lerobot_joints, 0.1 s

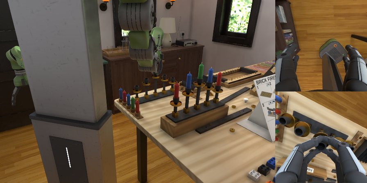R joints -4 34 9 73 112 157 134, 605 -162 183, -1 0 -100, 95 -31 0, 0, tips 20 -1 143, 18 6 145, -18 6 145, -18 -6 145. L joints 80 -43 62 92 57 -145 112, 129 464 128, 0 0 -100, 70 -71 0, 126, tips 18 74 147, 18 -74 147, -18 -74 147, -18 74 147. Torso joints 747. Base. Camera -651 -423 599, 88 27 -40, 29 -96 -2
{"right_j1.pos": -3.9, "right_j2.pos": 34.1, "right_j3.pos": 8.8, "right_j4.pos": 73.0, "right_j5.pos": 112.2, "right_j6.pos": 156.8, "right_j7.pos": 133.9, "right_grip.pos": 0, "right_thumb_x.pos": 20.2, "right_thumb_y.pos": -0.6, "right_thumb_z.pos": 143.0, "right_index_x.pos": 18.4, "right_index_y.pos": 6.3, "right_index_z.pos": 144.5, "right_middle_x.pos": -18.4, "right_middle_y.pos": 5.9, "right_middle_z.pos": 144.6, "right_ring_x.pos": -18.4, "right_ring_y.pos": -6.1, "right_ring_z.pos": 144.9, "left_j1.pos": 80.1, "left_j2.pos": -43.3, "left_j3.pos": 62.1, "left_j4.pos": 92.4, "left_j5.pos": 57.5, "left_j6.pos": -144.6, "left_j7.pos": 111.8, "left_grip.pos": 100, "left_thumb_x.pos": 18.4, "left_thumb_y.pos": 74.0, "left_thumb_z.pos": 146.6, "left_index_x.pos": 18.4, "left_index_y.pos": -74.1, "left_index_z.pos": 146.5, "left_middle_x.pos": -18.4, "left_middle_y.pos": -74.1, "left_middle_z.pos": 146.5, "left_ring_x.pos": -18.4, "left_ring_y.pos": 74.1, "left_ring_z.pos": 146.5, "t1.pos": 746.6, "forward.pos": 0.0, "left.pos": 0.0, "turn_left.pos": 0.0}

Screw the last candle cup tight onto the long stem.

{"right_j1.pos": -3.9, "right_j2.pos": 35.1, "right_j3.pos": 6.8, "right_j4.pos": 74.3, "right_j5.pos": 111.1, "right_j6.pos": 158.1, "right_j7.pos": 147.3, "right_grip.pos": 0, "right_thumb_x.pos": 18.1, "right_thumb_y.pos": 11.1, "right_thumb_z.pos": 136.5, "right_index_x.pos": 18.4, "right_index_y.pos": -16.8, "right_index_z.pos": 130.6, "right_middle_x.pos": -18.4, "right_middle_y.pos": -17.6, "right_middle_z.pos": 130.7, "right_ring_x.pos": -18.4, "right_ring_y.pos": 18.5, "right_ring_z.pos": 130.0, "left_j1.pos": 80.1, "left_j2.pos": -43.3, "left_j3.pos": 62.0, "left_j4.pos": 92.4, "left_j5.pos": 57.5, "left_j6.pos": -144.6, "left_j7.pos": 111.7, "left_grip.pos": 100, "left_thumb_x.pos": 18.4, "left_thumb_y.pos": 74.0, "left_thumb_z.pos": 146.6, "left_index_x.pos": 18.4, "left_index_y.pos": -74.1, "left_index_z.pos": 146.5, "left_middle_x.pos": -18.4, "left_middle_y.pos": -74.1, "left_middle_z.pos": 146.5, "left_ring_x.pos": -18.4, "left_ring_y.pos": 74.1, "left_ring_z.pos": 146.5, "t1.pos": 746.7, "forward.pos": 0.0, "left.pos": 0.0, "turn_left.pos": 0.0}
